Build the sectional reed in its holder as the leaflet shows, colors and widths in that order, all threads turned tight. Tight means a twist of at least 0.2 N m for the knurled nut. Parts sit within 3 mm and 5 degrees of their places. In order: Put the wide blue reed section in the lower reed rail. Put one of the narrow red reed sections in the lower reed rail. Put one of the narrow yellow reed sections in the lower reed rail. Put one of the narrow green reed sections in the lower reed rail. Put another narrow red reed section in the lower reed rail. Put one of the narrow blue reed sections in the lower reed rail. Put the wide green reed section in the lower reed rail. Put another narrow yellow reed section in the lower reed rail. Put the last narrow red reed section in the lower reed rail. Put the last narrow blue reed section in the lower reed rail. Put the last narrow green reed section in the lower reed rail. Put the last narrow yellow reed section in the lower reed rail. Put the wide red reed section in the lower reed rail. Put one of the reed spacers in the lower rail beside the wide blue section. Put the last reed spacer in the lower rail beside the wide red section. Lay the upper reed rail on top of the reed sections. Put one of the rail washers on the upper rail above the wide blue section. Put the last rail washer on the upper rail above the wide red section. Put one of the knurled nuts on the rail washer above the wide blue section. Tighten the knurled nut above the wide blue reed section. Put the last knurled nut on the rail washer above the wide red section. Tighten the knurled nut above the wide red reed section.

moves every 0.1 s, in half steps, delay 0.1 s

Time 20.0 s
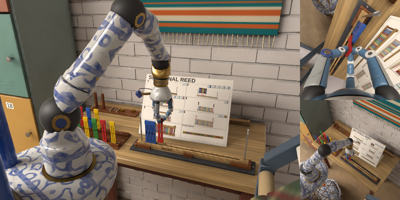C524 R506627494497600495539505592003t500488646i505506644m494506644e484516436

R496504502
R491508504499500498500
R491512504
R493516503
R495516502
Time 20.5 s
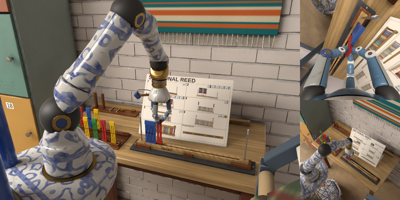C524 R505629495498600495539505592003t500488646i505506644m494506644e484516437

R496514502
R496512500
R497512499i483486485
hold
R500502500
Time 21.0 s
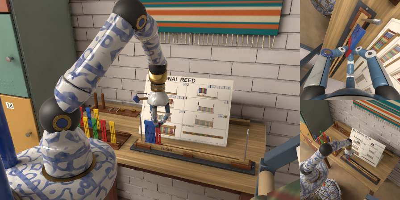C524 R504633495498600495539505592003t500488646i505506644m494506644e485518439

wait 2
Rt500510495i491492494m509494494
Rt500501500i499500500m501500500
Rt500499500i501500500m499500500
Rt500498500i501500500m499501500
Rt500498499i502500499m498501499
Rt500498500i502501500m498501500
Rt500491500i511505501m491504501
Rt500486500i518508501m485507502
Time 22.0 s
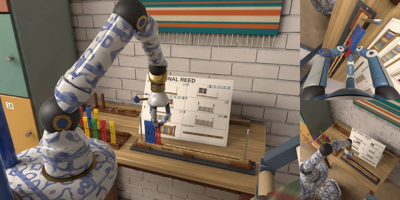C524 R504633495498600495539505592009t500484646i507507644m491508644e485518439

Rt500489500i515506502m486506502
hold
Rm495502501
hold
hold
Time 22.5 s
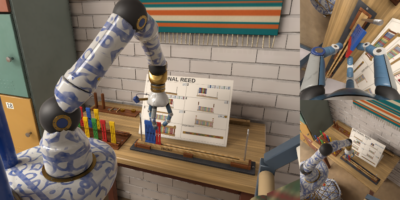C524 R504633495498600495539505592040t500471647i524514646m476514646e485518439

Ri501500500
hold
hold
R500492500
R500480500e497494488
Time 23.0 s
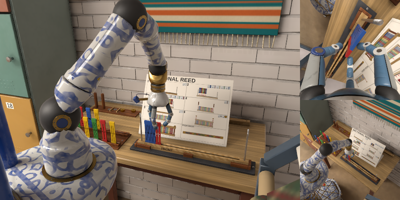C524 R504633495498600495539505592042t500471647i525514647m475515646e485518439

R498462501e490484483
R492438501e476472480
R473428508e463466482
R444436512500500500500e453466488
R421456518e451472498
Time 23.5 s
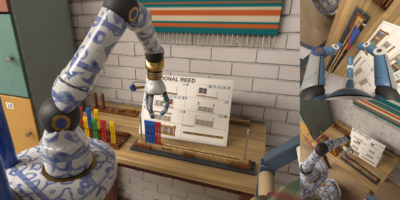C524 R499619496499600496539504592042t500471647i525514647m475515646e480512435

R408478524e458480510
R401494525e466488518
R399500524e469492519
R402510522e473496523
R404524521504500500500e479500527
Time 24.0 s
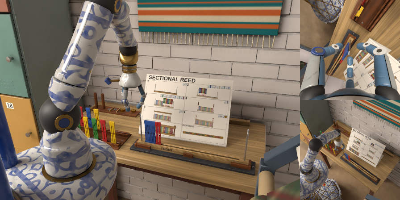C524 R473615503499600495539505592042t500471647i525514647m475515646e468507438

R413540517506500499500
R426550512507498501500
R446548507507498501500
R473538503
R491522500
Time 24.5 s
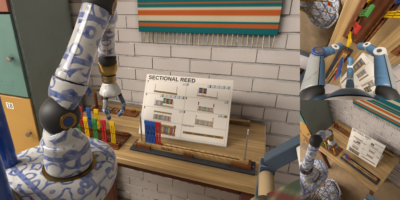C524 R453627506499600500538500592042t500471647i525514647m475515646e464509447

R500508500
hold
hold
R500506500t500503500i498499500m502499500
R500514500t500505500i496498500m503498500
R503524501i496498500
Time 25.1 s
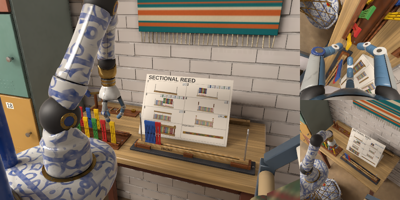C524 R453629507499600501538500592041t500472646i525514647m475515646e464510449

R503530501500502500500t500505500i496498500m503498500
R500526500t500505500i496498500m503498500
R499516498t500505500i496498500m503498500
R501508497t500505500i496498500m504498500
R500502500t500505500i496497500m504498500
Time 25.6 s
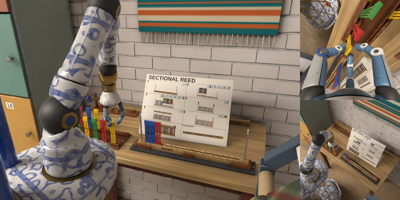C524 R453636507499600500539500592028t500480647i519511647m480512646e466513453

Rt500505500i496497500m504498500
Rt500505500i496497500m504498500
Rt500505500i495498500m504497500
Rt500505500i495498500m504497500
Rt500499500i500500499m501499500
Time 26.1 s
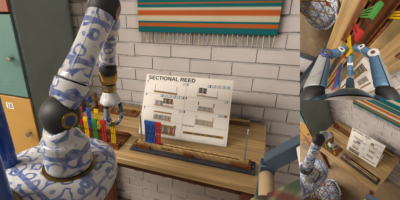C524 R453636507499600501539500592015t500487647i514508647m485509647e466513453

Rt500507496i491494494m508495495
Rt500514491i482489488m517490489
Rt500520488i477485484m522487485
Ri482486487m516488488
Rt500518490i484487487m515488489
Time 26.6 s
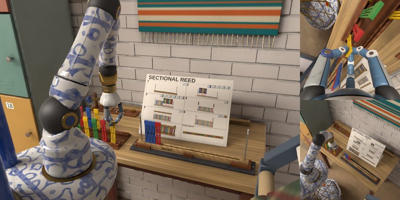C524 R453636507499600501539500592005t500489646i506507644m493507643e466513453

hold
hold
R500488500
R503476497
R518468481
R535468460
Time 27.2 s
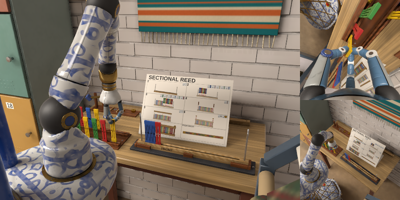C524 R454632506499600501539500592004t500488646i506507644m494507643e465511451

R551476442
R561484431
R565488425e506480436
R565490425e503484439
R567490426498500501500e495486445
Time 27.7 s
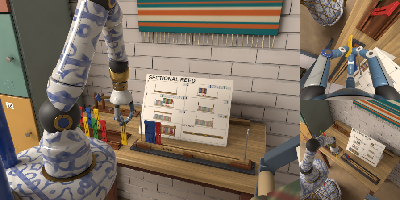C524 R469627488499600501539499592004t500488646i506507644m494507643e465505435

R566490428
R574490440
R583488460
R588488495496500500500
R587490531
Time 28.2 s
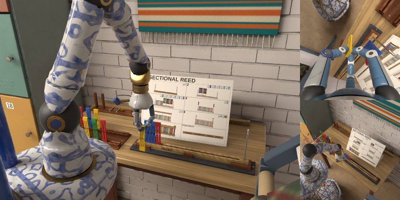C524 R490624473498600501539500592004t500488646i506507644m494507643e465502422

R578494557496500500500
R571496569495500498500
R560504569
R547512560497500499500e548542538
R526518534e533532525
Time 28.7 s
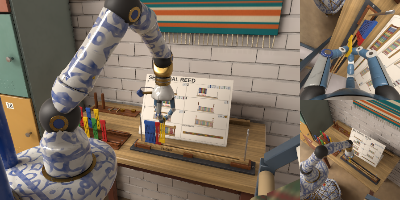C524 R509624488498600496539504592004t500488646i506507643m494507643e481512430

R508522514e515516513
R500516504e505506506
Re501500502
hold
hold
R495504502498500496500t500519489i485486488m513488489
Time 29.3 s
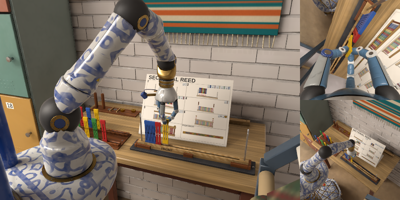C524 R512627491498600496539504592004t500488646i506507643m494507643e487517433

R492508506498500495500
R492512506
R495514502
R496516500
R496514502
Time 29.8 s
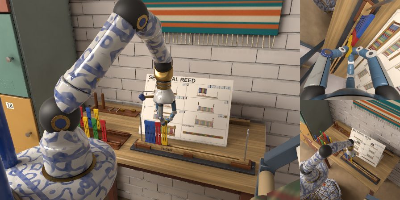C524 R510630492500600495539505592004t500488646i506507644m494507643e486517436

R496512502t500518490i484487488m514489489
R498510501
R498506501
hold
hold
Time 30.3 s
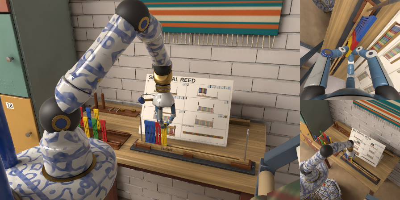C524 R510633493500600495539504592004t500488646i505507644m494507643e487519437

hold
Rt500510495i492493494m507494495
Rt500500501i499500500m501500500
Rt500499500i501500500m499500500
Rt500499500i501501500m499501500
Rt500498499i502501500m498501500
Rt500498499i502501500m498501500
Rt500490499i511504501m490504501
Rt500486500i516506502m484506502
